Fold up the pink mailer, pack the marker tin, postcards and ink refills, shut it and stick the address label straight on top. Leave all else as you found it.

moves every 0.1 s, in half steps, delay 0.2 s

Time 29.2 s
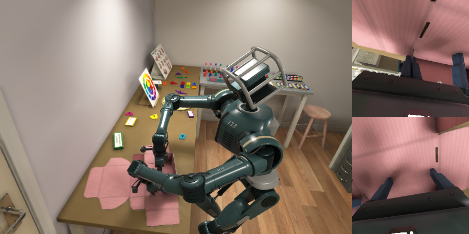C532 R486729478499600500487500599099e500656550 L499722439566575509486500599002e521659391

L499502499500500497520
hold
L497502500500500500500
hold
hold
hold
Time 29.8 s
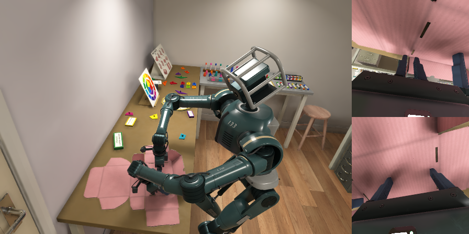C532 R486729478499600500487500599099e500656550 L499722439566575509486500599022e521659391

L489496497498500507507
L466480488495500530500
L455472468495498547511
L473480440496498548500
L492492416498498547504
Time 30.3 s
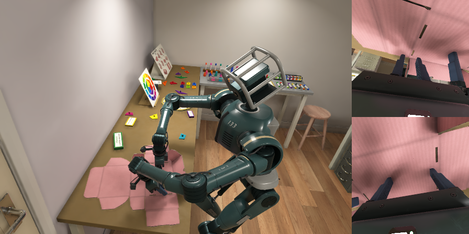C532 R486729478499600500487500599099e500656550 L495719437553584508485500599033e522655389

L506500408499498542500
L510504407501498538504e589484414
L510506407499498537500e597486422
L508514417499500531500
L507532441500500523500
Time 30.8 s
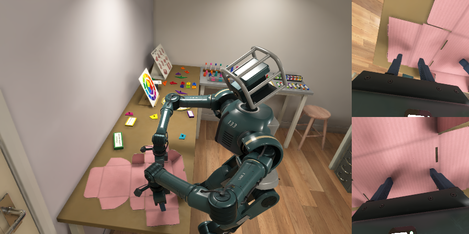C532 R486729478499600500487500599099e500656550 L495717413514599508485494599043e541647365

L503546463500500514500
L500546486
L497538500500500500503
L496526504
L499516504
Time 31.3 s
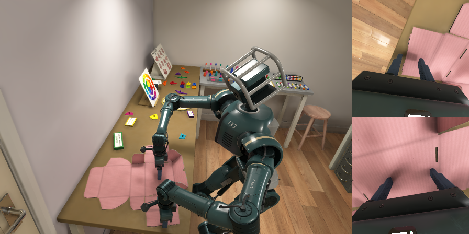C532 R486729478499600500487500599099e500657550 L496726402498600508486492599044e556650355

L497508506
L496506510
L496506513
L495506515
L497506514
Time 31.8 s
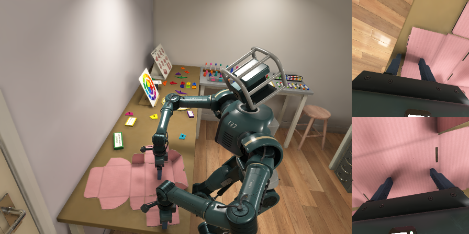C532 R486729478499600500487500599099e500657550 L496729403498600507486493599046e554651356

L496504513
L497498511
L498490507
L498482507
L497476511
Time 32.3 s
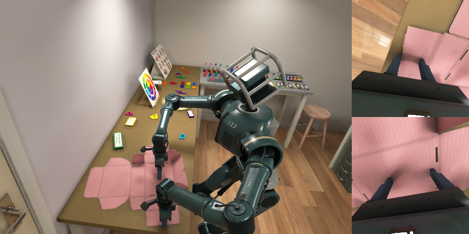C532 R486729478499600500487500599099e500657550 L496728405498600507486493599046e553651357

L497466517506500500500
L495458527510500502497
L494454539513500502500
L492456552517500500500
L490466565518500502500
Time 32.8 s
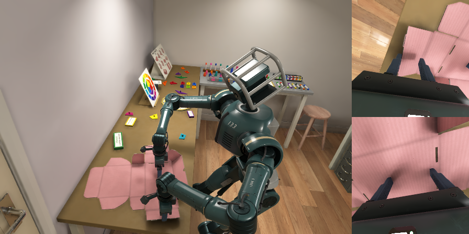C532 R486728478499600500487500599099e500657550 L495719407498600510485490598045e554649356

L489478572518500502500e480492511
L489494569518500502500
L489506558517500500500
L489512546513500502500
R504536504 L480508528500500500500
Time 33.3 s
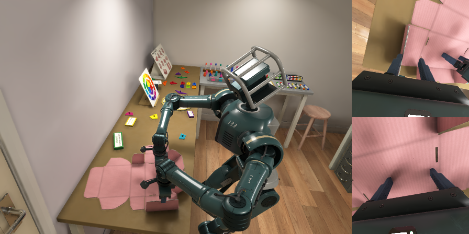C532 R486729478499600500486500599099e500656549 L493709423496597522485477596044e550646358

L452492496477500497500
L424484473468500495500
L407496470479500495500
L411518474
R504534504 L431552480e471518531
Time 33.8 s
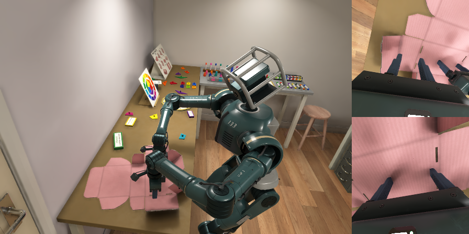C532 R486729478499600500487500599099e500656549 L481707424498600509485491598044e538644367

L456576487
L480582494
L494568500
L499538501
hold
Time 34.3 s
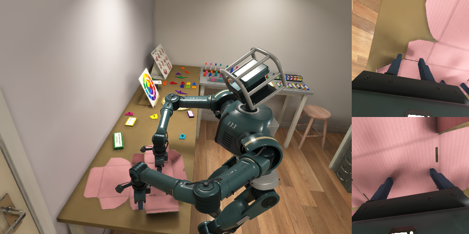C532 R486729478499600500487500599099e500657550 L469723420499600508485492599044e530650375

hold
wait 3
L494504500
hold
hold
hold
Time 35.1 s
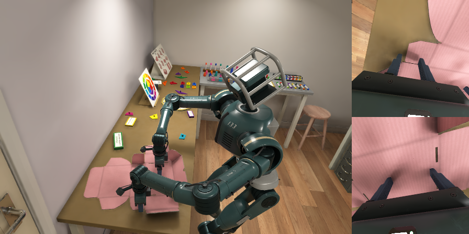C532 R486729478499600500487500599099e500657550 L468726420498600508485492599044e530652376

L494508500
L491512503
L490512504
L490512501
L490512501
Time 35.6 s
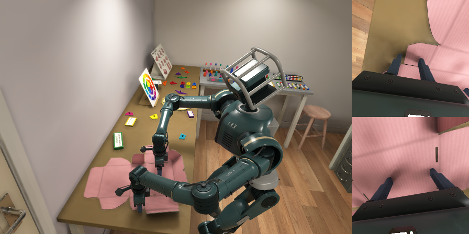C532 R486729478499600500487500599099e500657550 L467727421498600508485492599044e529653376

L490512504
L490510507
L491510508
L493508513
L493508515
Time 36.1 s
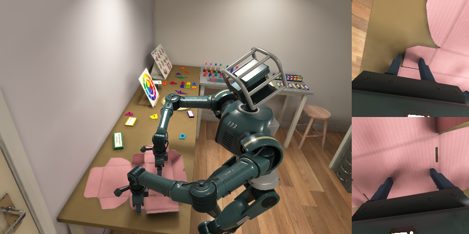C532 R486729478499600500487500599099e500657550 L466728421499600507485493599044e528654378

L494508517
L495508515
L496502513
L496496513
L495486515
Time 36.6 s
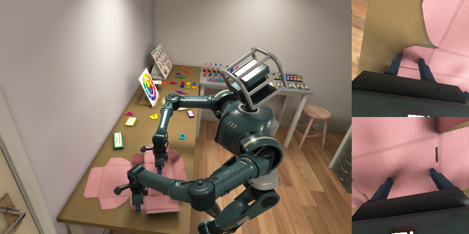C532 R486729478499600500487500599099e500657550 L466729422499600506485494599045e527654380

L495476515
L495468521507500502500
L494464528510500502500
L492458541516502502500
L491458554523502503500
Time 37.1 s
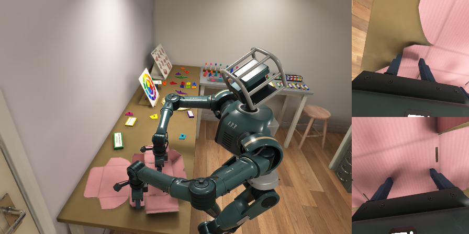C532 R486729478499600500487500599099e500657550 L465723424498600507485493599045e527652379

L489466566528500503500
L487480579531500503500
L487504585531502503500
R506536503 L486528580531502503500
L486554563528500503500
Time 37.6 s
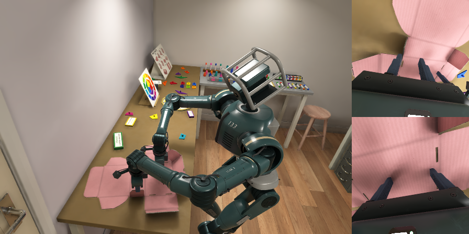C532 R486729478499600500487500599099e500657550 L463709438495596526486473595044e527649380

R504536504 L488570548525498503500e500548508
L492552538521500505500
L494548523515500505500
L496534510510500502500
hold
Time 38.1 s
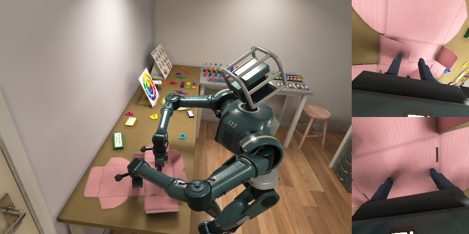C532 R486729478499600500487500599099e500656550 L461722453493588547487453587044e525659384

hold
L499478479486504488500
L499450453472508477496
R504534504 L497460436464508471500
L496492429458508468496
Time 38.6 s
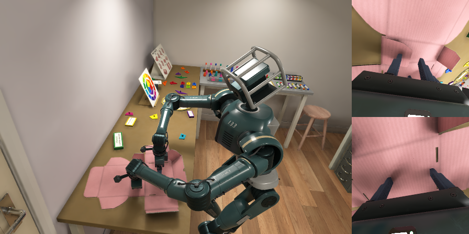C532 R486729478499600500487500599099e500656550 L461719450498590543487457589044e524660385

L495514438455506465500
L495522452457504467496
L498516472472504477500
L499508490489502491496
hold
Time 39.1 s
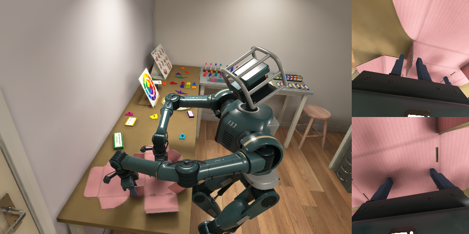C532 R486729478499600500487500599099e500656550 L460718434527596506485498599032e515653403

L497502500500500500496
L497502500
L497502500500500500496
hold
L497504500499500499496
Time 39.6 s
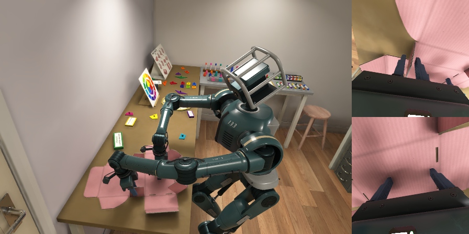C532 R486729478499600500487500599099e500656550 L460719434528596504486500599021e515654407

hold
L497504500500500500496
hold
L499502499500500500497
hold
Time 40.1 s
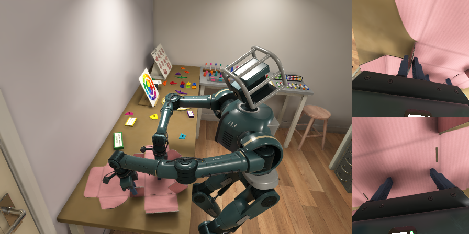C532 R486729478499600500487500599099e500656550 L460719434528596504486500599012e514654408

L497502500501498499497
hold
L497502497499500499497
hold
L497502494497498500500
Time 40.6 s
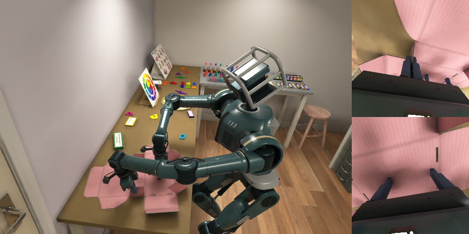C532 R486729478499600500487500599099e500656550 L460719434528596505485499599003e514654407

L506496494496498510506
L516486496494498523500
L525482498495496527500
L531482501495498527500
R501534504 L535486505494500528500e531462440
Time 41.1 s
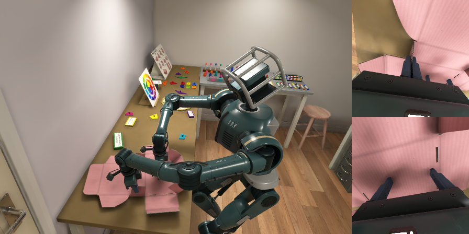C532 R486729478500600500485500599099e500656549 L463717434517599503486500599002e517651398

L541490508494500528500e531466448
L542498509495500527500
L542508509497502528500
L545518509497502528500
L545528509495500527500
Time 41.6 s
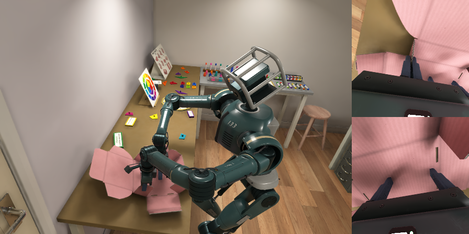C532 R486729477500600500483500599099e500656549 L472715435485599497484501599003e526643381

L541538508497500525500
L538546508497502525500
L528552506498502518500
L514554506501502504500
L503548503503502497500
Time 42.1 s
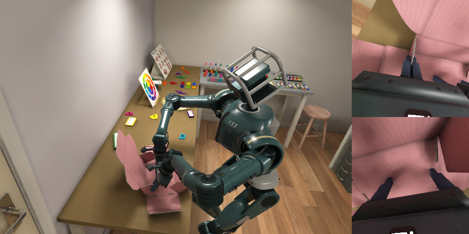C532 R486729477499600500483500599099e500656549 L482718436455589492484501599003e531643375

hold
hold
hold
L493522501
R497488500499504499500
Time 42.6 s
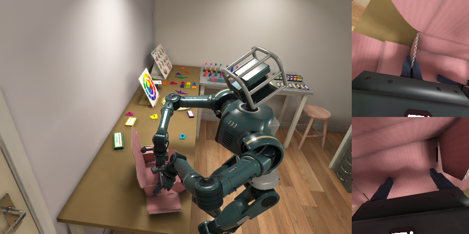C532 R486729477499600500483500599099e500657549 L483722437453588492484500599003e531646375

R500460500
R503432500497502500497
R507414504499498504500
R507420516498498513485
R509446533495500524500
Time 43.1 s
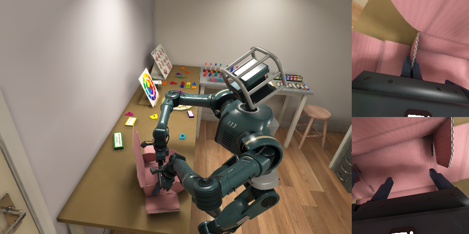C532 R487718478499600500484500599096e500652551 L482723437453588493485500599002e530647375

R509472544495500532479
R509486550495500535500
R508496548494500534481
R511504545494500534500
R511518537497500534487
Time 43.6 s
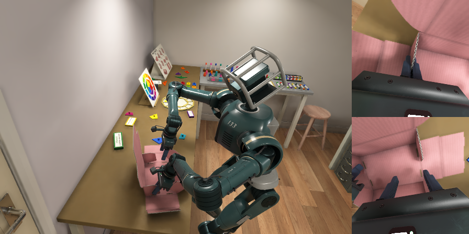C532 R490706488473596495483500599062e503643564 L482723437453588493485500599002e531647375

R511538528497500534500
R508552520494500531495
R505562511495500527500
R496558504498502518500
R483544497500500508500
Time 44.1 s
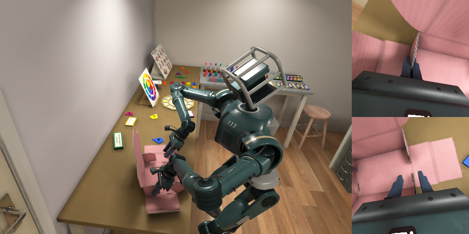C532 R493715496445583490483501598040e507649573 L482723437453588493485500599002e531647375

R472526494
R466512494500500500500
R465506495
R462510495
R462514495
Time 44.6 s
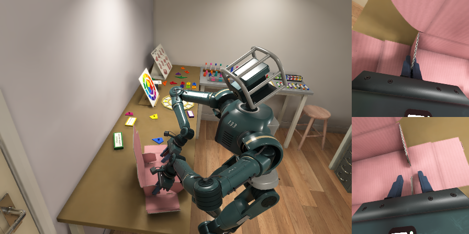C532 R488722496440579489483500598040e506655571 L482723437453588493485500599002e531647375

R463518497
R466522497
R470524495
R475526497
R477526497
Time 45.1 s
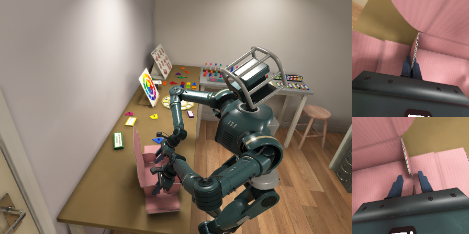C532 R479723494440580490483500598040e506654571 L482723437453588493485500599002e531647375

R484524498500500503460
hold
R501516501
hold
hold
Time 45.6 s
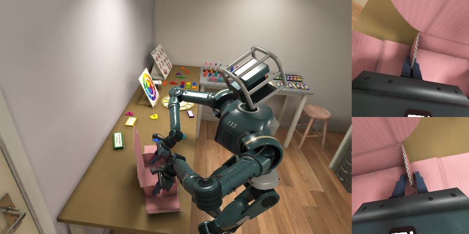C532 R474725493441580489483500598021e506655569 L483723437453588493485500599002e531647375

hold
hold
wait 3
L497502500500500500500
hold
hold
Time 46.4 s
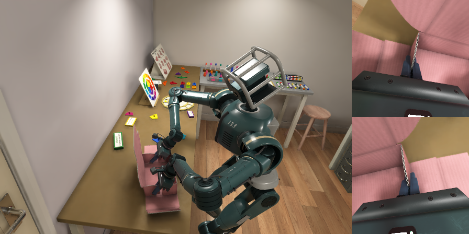C532 R474725494440580491484499599002e505655569 L483723437453588493485500599002e531647375

hold
L500502500
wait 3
L497502500500500500517
R503518500 L500496500501500499500
L511464497510500499500
R503518500 L521430490518498502500
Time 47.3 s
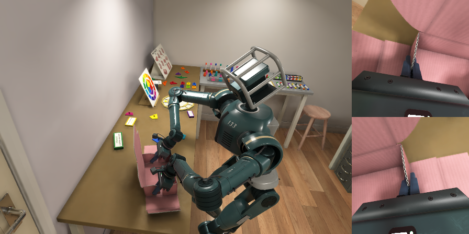C532 R474725494440580491484499599002e505655569 L483723437453588493485500599006e531647375

L526424472524498502500
L528436451527500502492
L525466428530502499500
L523494411530502496494
L524506404530504496500
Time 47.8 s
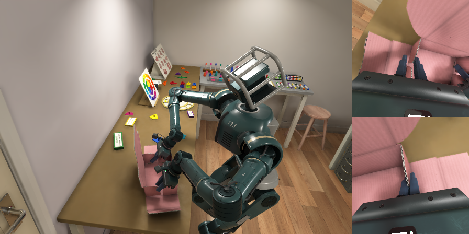C532 R474725493441580490483499599002e505655569 L488708431452588508484482597014e546642361

L526508403531504495493
L523510406530504493500
L520518414528504495500
L517546437523504498500
L512570466517504500500
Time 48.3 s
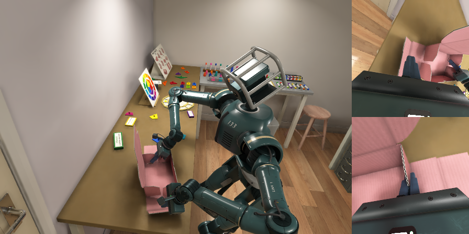C532 R474725493441580490483499599002e505655569 L495707406456583535485455588000e582648347

L506578492511502500500
L500572508508500500500
L495542530
L492510544501500501513e472496500
L491482542501500504500
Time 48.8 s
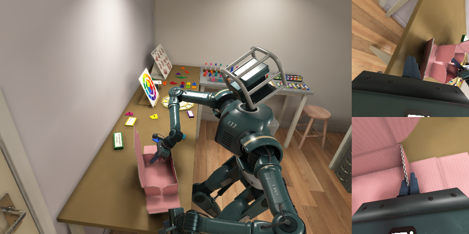C532 R474725493441580490483499599002e505655569 L498724397457576548486441580000e586651347

L491466531504496504540
L492460527507494507532
L490456527510494510540
L487462535510492513533
L485472542510488513531
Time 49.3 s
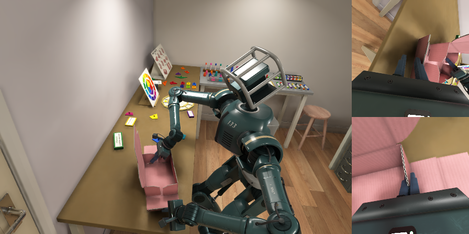C532 R474725493441580490483500599002e505655569 L496720407453572550487438577027e583650347

L485482545507488513500
L485488542504488513516
L488492542503488511500
L488494542503488511500
L488494545504492510500
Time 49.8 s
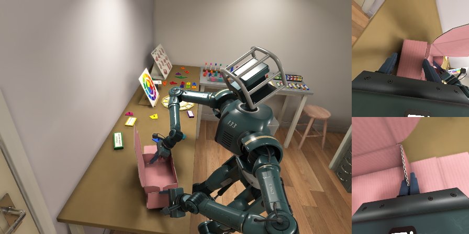C532 R474725493440580490483500599002e506655570 L492712418440562550488431572070e581650348

L488496545504496504497
L491498542
L491500539500500500493
L491502539497500500500
L492502541496500499496
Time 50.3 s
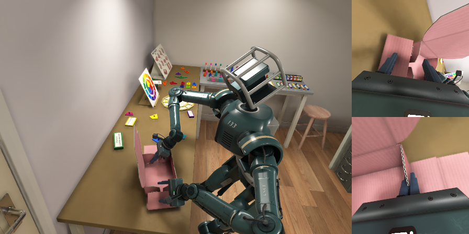C532 R474725493440580490483499599002e505655569 L490711430433558547488429569067e573655349

L492504538490502498500
L492508530484500498500
L494508523476500495500
L497508514470500492500e443486525
L497510508466500494500e442484529
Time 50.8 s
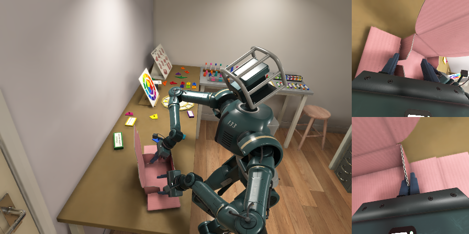C532 R474725493440580490483499599002e505655569 L489711440434562542487435575059e561658353

L499510504463500494492e441482532
L500512503463500491500e441486537
L500514500465498492484e444490540
L499518496463498494500
L500520492463500494497
